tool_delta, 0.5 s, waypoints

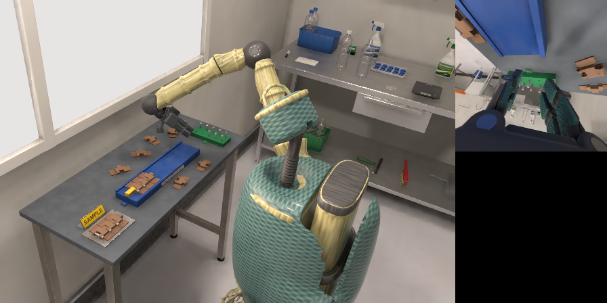R -110 998 1676, 60 70 40, -56 1 83, 44. Base. Camera 1100, 5 55 83, 100 -9 0

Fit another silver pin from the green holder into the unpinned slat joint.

R402590592522452515500
